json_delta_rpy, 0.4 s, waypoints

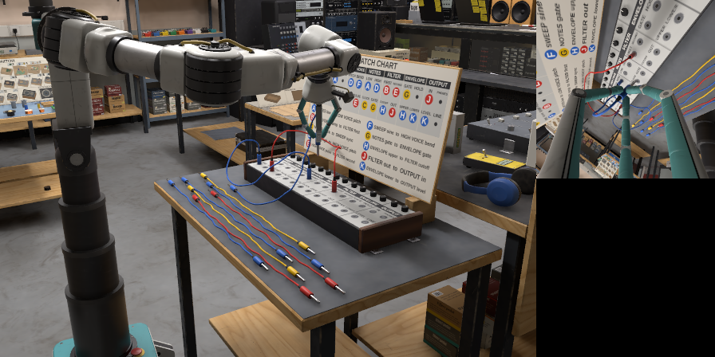R 617 -208 232, 23 44 -87, -97 -1 -26, 9, tips 0 -12 199, 7 4 199, -11 7 200. Base. Camera -19 -1448 607, 34 88 -34, 93 -37 -2

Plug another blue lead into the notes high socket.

{"arm": {"position": {"x": 43.6, "y": 42.4, "z": -74.4}, "rotation": {"roll": 7.5, "pitch": -1.6, "yaw": -2.8}, "grip": 0.00, "thumb": {"thumb_x": 0.0, "thumb_y": 6.7, "thumb_z": -2.0}, "index": {"index_x": -2.0, "index_y": -2.0, "index_z": -1.0}, "middle": {"middle_x": 8.0, "middle_y": -9.0, "middle_z": -4.0}}, "base": {"forward": 0.1, "left": -0.2, "turn_left": 0.0}}
